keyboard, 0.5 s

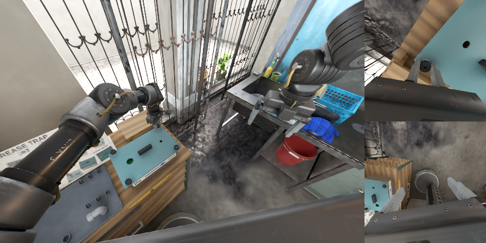R 300 337 278, 0 100 0, 89 0 -45, 110. L -157 611 509, 0 100 0, -39 0 -92, 27. Base. Camera 767, 0 74 67, 100 0 0

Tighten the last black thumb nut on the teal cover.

L> d1 r1 q26 z15
